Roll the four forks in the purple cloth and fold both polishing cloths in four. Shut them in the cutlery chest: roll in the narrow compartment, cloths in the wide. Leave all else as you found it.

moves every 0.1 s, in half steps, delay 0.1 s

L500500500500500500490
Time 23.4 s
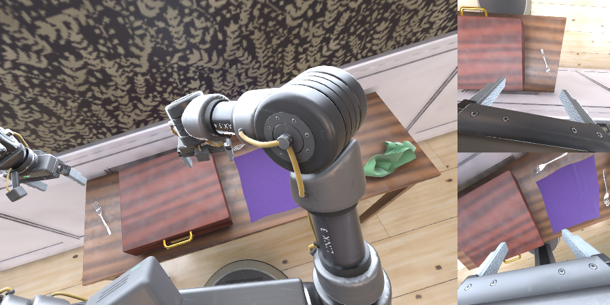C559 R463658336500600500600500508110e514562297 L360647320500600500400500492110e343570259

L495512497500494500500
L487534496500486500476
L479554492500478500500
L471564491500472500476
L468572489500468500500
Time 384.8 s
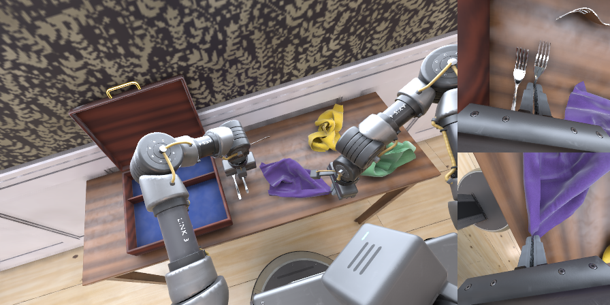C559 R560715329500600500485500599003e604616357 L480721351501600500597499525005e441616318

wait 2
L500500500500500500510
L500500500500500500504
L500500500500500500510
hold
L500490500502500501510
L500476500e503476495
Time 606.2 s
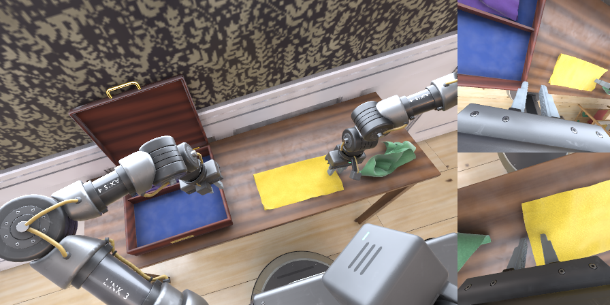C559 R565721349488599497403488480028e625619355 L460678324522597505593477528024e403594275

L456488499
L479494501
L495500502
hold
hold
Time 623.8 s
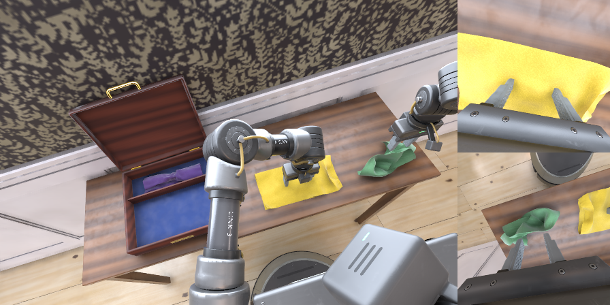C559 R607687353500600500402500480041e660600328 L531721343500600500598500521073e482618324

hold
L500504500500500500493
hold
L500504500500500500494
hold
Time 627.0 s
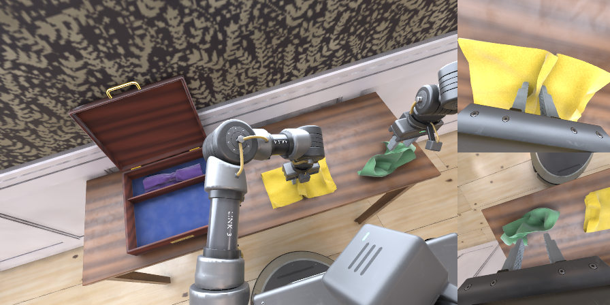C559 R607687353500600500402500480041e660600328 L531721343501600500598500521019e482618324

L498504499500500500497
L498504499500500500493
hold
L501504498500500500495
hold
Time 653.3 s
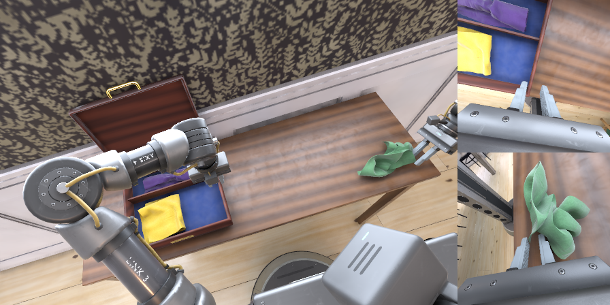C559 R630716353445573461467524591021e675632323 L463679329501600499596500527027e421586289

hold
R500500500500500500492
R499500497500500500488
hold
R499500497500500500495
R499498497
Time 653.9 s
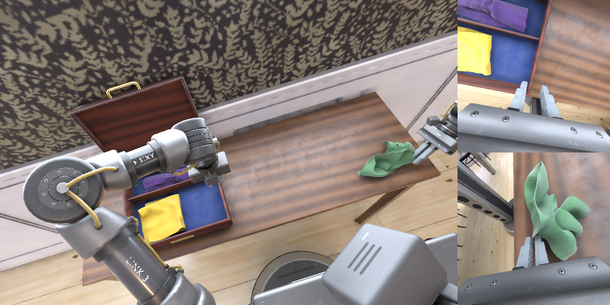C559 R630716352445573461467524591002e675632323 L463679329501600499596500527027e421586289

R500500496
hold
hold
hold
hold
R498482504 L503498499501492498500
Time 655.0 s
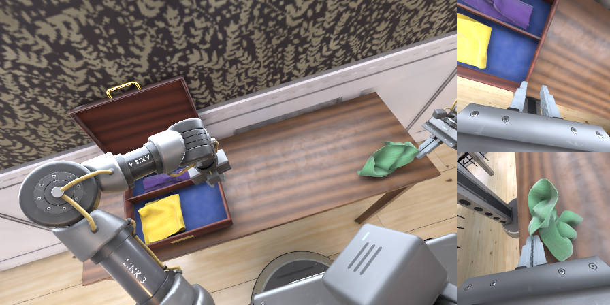C559 R629704354444575464469520593002e678629319 L465678329506600501590494543028e418587288

R490440511504502502500 L509496504499474493500
R489440510504502500500 L511496505499476493500
R484440510504500500500 L513494506500476491500
R480440510504500500500e496472498 L513496506500476491503
R475436510504500500500e497470496 L514496507500474491500
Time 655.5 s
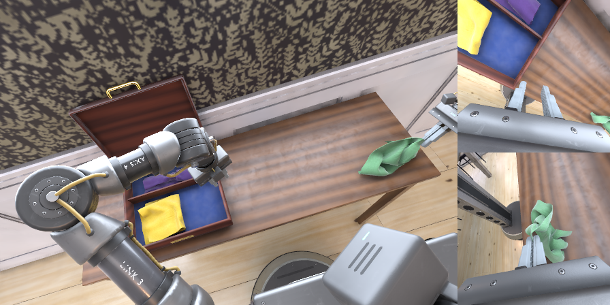C559 R626689356443576468470517594002e678624318 L468677331512599503578489562034e416589287

R473434509504502500500e495466497 L514496507500474491500
R472436509504502500500e495468496 L516494508498476490500
R469436509504502500500e493462497 L515494510498476490504
R469438509505500498500e492466498 L515496510499476488500
R467436509504500500500e488464501 L515496510499474488500
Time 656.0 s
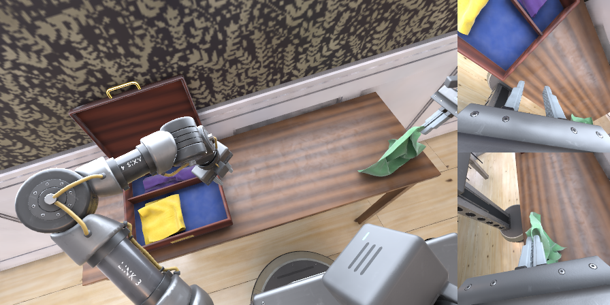C559 R619673359443578472471513595002e677615317 L472676333519598505562484577038e414591287

R467438509504502500500e487462498 L516498508497476488500
R467438509506502501500e488462497 L518496509497476488504
R467440509e487466500 L518496509497478488500
R467442509505502503500e488472503 L518496509497478488500
R464442510505502503500 L516498508497478488500
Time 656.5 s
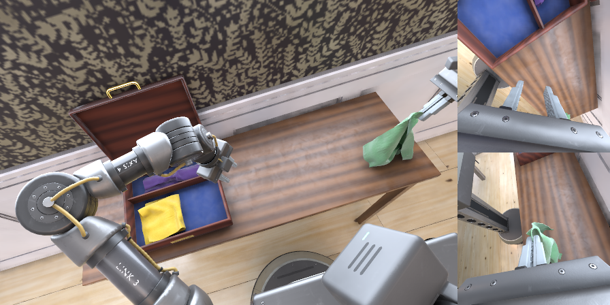C559 R611657361443579476472509596002e673606317 L476675335528596508542480588042e412594287

R463442509505502503500 L518498509495478487504
R461442508505502503500 L518496509495480487500
R459442507506502501500 L518498509495480487500
R459444507506502501500 L518498509495480487500e492510498
R457444506505502503500 L520496510496480485503
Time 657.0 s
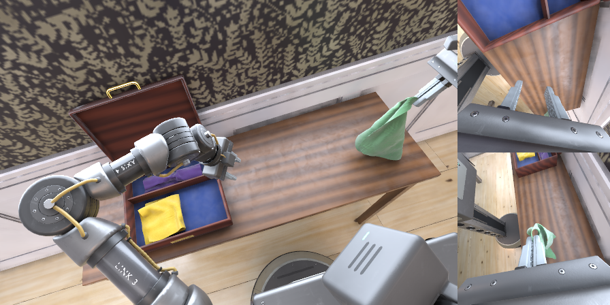C559 R601643363442579481474503596002e669600318 L480675337537592510523480595046e410598287

R457446506505502503500 L520496510494480484500
R455448505504502502500e478466500 L521498508494480484500
R455452505e475464501 L520500510494480484500
R457454506502502501500e473468505 L520500510494480484500
R456456503 L522500510493480483500
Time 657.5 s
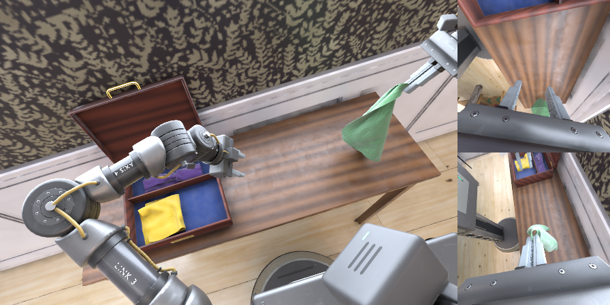C559 R590630364441579484475501597002e663592320 L485674340548587513504483599049e407603288

R453458502 L523500511491480482500
R450458503 L525500512490478480500
R447460504 L524498514490478480500
R446462501 L524500514490480480500
R452466499 L523500513492482480500
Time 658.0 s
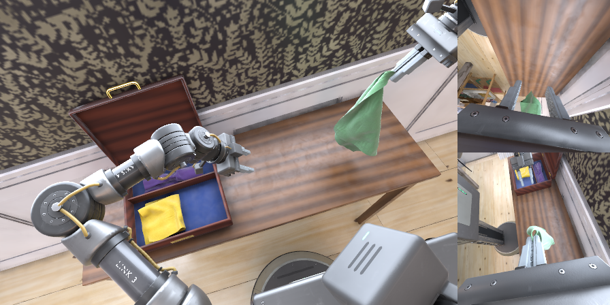C559 R577620364441579485475500597002e654585323 L491674343559579516483493598049e405610289

R460470501 L522500510493484483500
R469476501 L518500509493488486500
R480486499 L511498505495494491500
hold
hold
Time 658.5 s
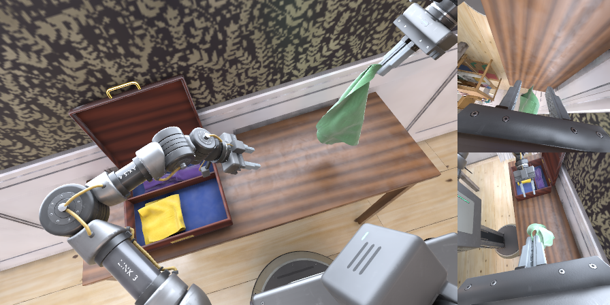C559 R570615364441579485475500597002e649582325 L495674345565574517475500597049e404614290

hold
hold
hold
hold
hold
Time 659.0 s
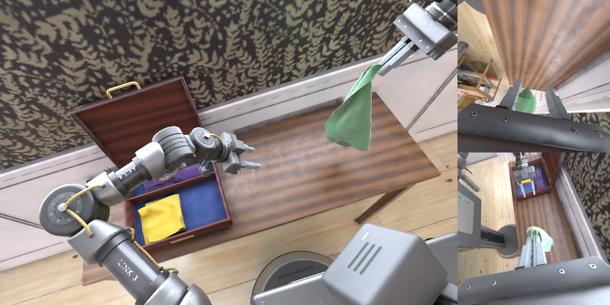C559 R570615364441579485475500597002e649582325 L495674345565574517475500597049e404614290

hold
hold
hold
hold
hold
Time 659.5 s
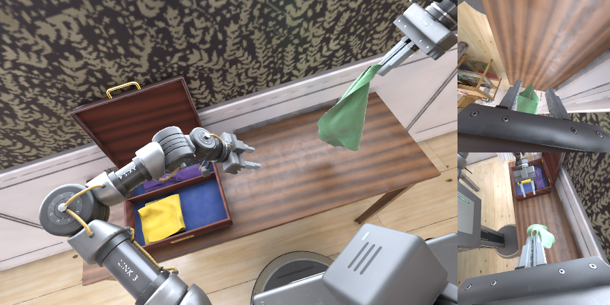C559 R570615364441579485475500597002e649582325 L495674345565574517475500597049e404614290

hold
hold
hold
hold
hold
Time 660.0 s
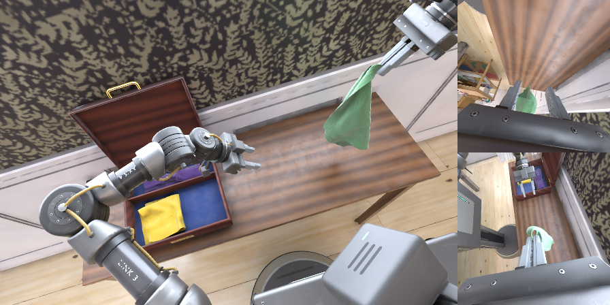C559 R571615364441579485475500597002e649582325 L495674345565574517475500597049e404614290

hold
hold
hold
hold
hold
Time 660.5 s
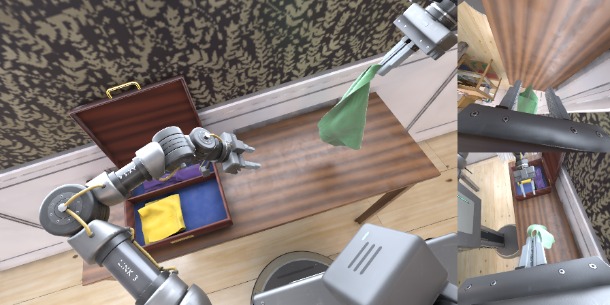C559 R571615364441579485475500597002e649582325 L495674345565574517475500597049e404614290

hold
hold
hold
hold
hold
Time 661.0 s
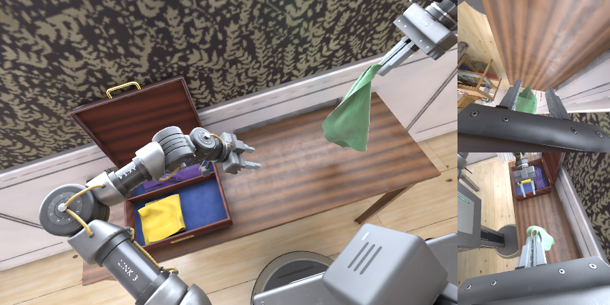C559 R571615364441579485475500597002e649582325 L495674345565574517475500597049e404614290

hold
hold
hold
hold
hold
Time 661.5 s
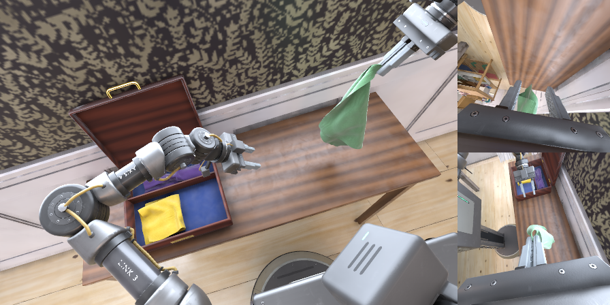C559 R571615364441579485475500597002e649582325 L495674345565574517475500597049e404614290

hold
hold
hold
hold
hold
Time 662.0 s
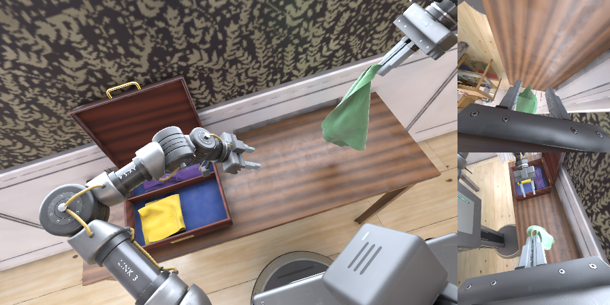C559 R571615364441579485475500597002e649582325 L495674345565574517475500597049e404614290

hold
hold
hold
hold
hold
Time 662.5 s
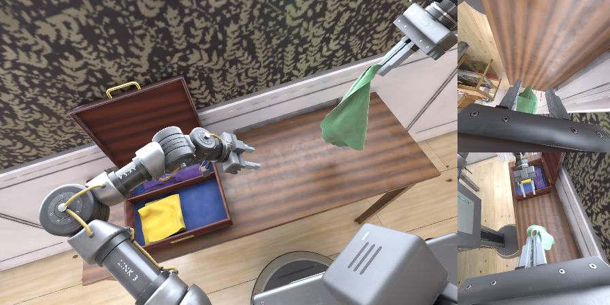C559 R571615364441579485475500597002e649582325 L495674345565574517475500597049e404614290

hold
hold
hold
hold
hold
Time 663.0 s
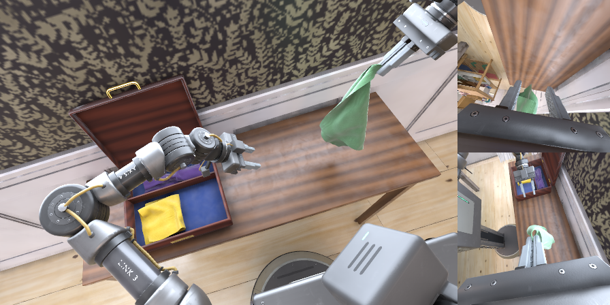C559 R571615364441579485475500597002e649582325 L495674345565574517475500597049e404614290

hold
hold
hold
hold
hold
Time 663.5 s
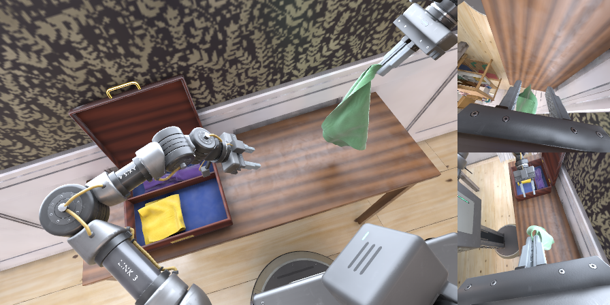C559 R571615364441579485475500597002e649582325 L495674345565574517475500597049e404614290

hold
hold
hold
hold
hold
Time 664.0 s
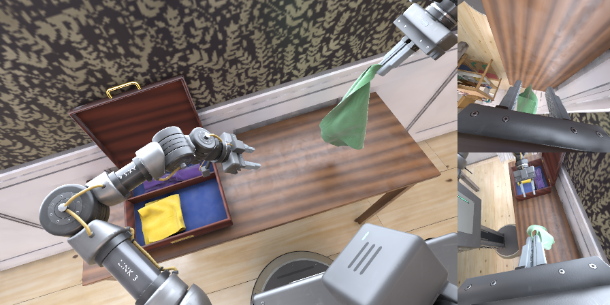C559 R571615364441579485475500597002e649582325 L495674345565574517475500597049e404614290

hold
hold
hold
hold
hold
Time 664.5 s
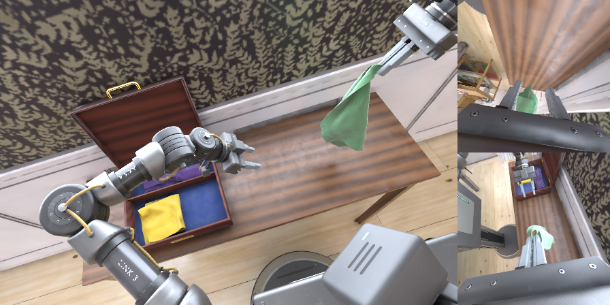C559 R571615364441579485475500597002e649582325 L495674345565574517475500597049e404614290

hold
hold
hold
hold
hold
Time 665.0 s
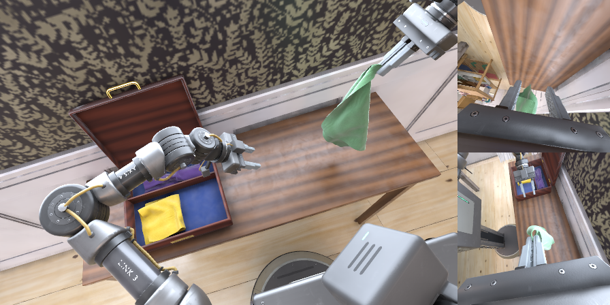C559 R571615364441579485475500597002e649582325 L495674345565574517475500597049e404614290

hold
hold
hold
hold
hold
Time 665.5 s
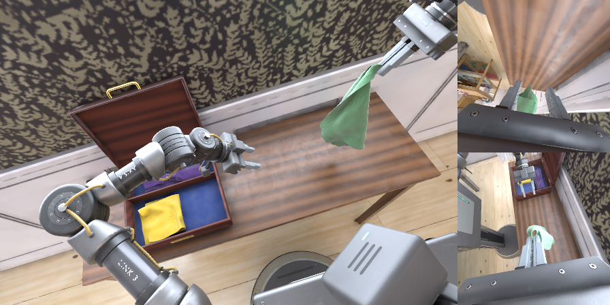C559 R571615364441579485475500597002e649582325 L495674345565574517475500597049e404614290

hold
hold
R500502500504492500500 L504502500501500498500
R500502500509486500500 L509502500500500496500
R500504500512482499500 L511504501502500492500
R500506500512480499500 L511504501502500492500
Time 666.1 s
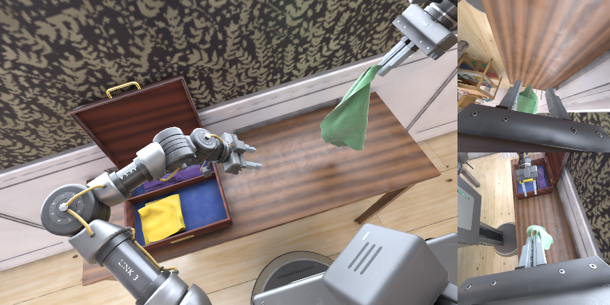C559 R571616364442580484468496595002e648581324 L496674345567572518475500597049e404616290

R500506500512478497500 L513504500502500492500
R500506500512478497500 L515504501503500490500
R500506500514476498500 L516506499503500490500
R500508500514474498500 L516504499503500490500
R500506500514474498500e485480490 L515504501503500490500
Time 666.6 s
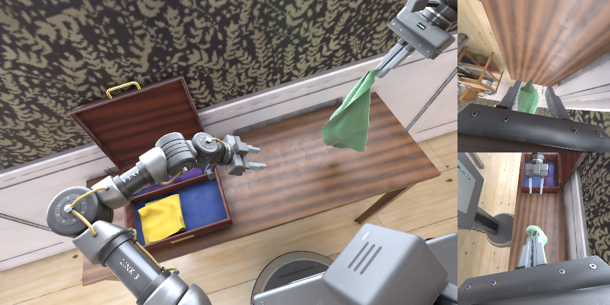C559 R571618365447583482449486585002e644578324 L500676345572566519475500597049e403621290

R498506499513472500500 L517504502503498488500
R501508498513472500500 L518504500503498488500e497518501
R500508500513472500500 L518504500503500490500
R500508500514472498500 L518506500503500490500
R500508500513472500500 L518506500503500490500
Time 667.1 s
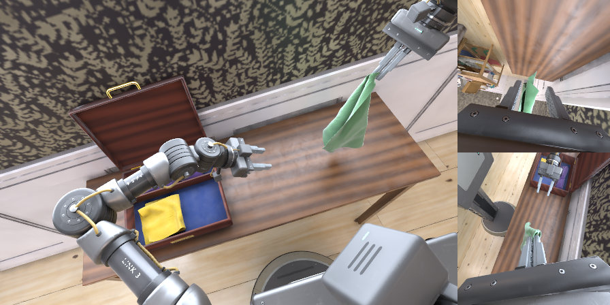C559 R571620365452585479430477568002e640573323 L504677346578559521474500597049e402625291

R500506500512474499500 L518504500503500490500
R501506498512474499500 L517504502503500490500
R501506498512476499500e481494502 L520506501503500490500
R500506500511474501500 L520506501502500492500
R500506500509474500500 L521506501502500492500
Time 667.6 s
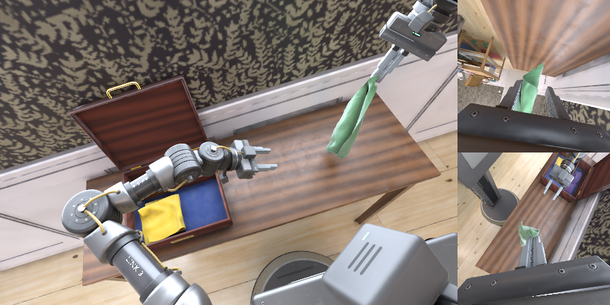C559 R571621364457588478417471548002e636571322 L509678346582552522474500597049e402631292

R500504500511474501500 L523504502502500492500
R498506499511474501500 L524506500503500490500
R500506500511472501500e482494505 L524504500504500491500
R500508500509472500500 L524506500503500493500
R500508500509472500500 L524506500502500492500
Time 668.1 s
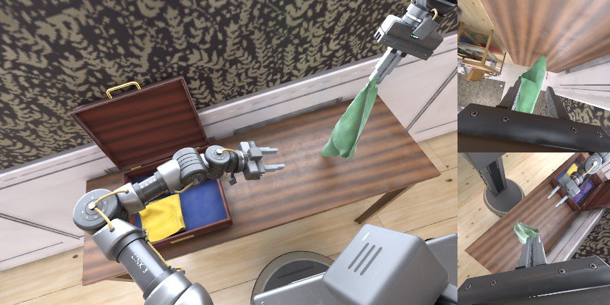C559 R570623365462589476409468524002e631569322 L515680346586546523474499597049e404636295

R501506498509474500500 L525508499502500492500
R501504498509474500500 L524506500502500492500
R501504498509474500500e480496504 L524506500502500492500e510516511
R500506500508474502500 L523506502502500492500
R499506502506476501500 L523506502502500492500
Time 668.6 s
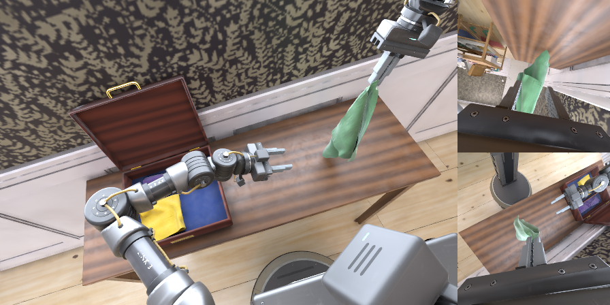C559 R571624364467591475406466500002e627567322 L521681347589539524474500597049e407641297

R500506500506478501500 L521504501
R500502500506480501500 L518504500503500495500
R501502498504482500500 L516504499503500495500
R500502500504484502500 L515504501
R500504500504488502500e493502505 L513502502500500496500
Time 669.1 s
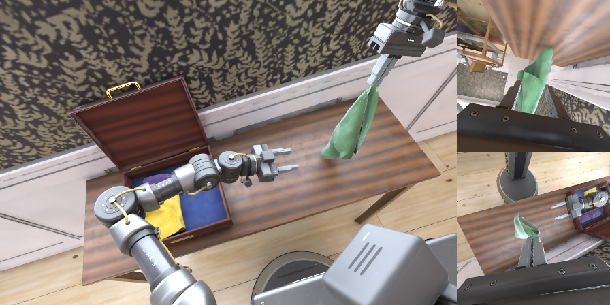C559 R571625365471592473408466483002e623565321 L526683347591535524475500597049e409646299

hold
R500500500500498500500
hold
hold
hold
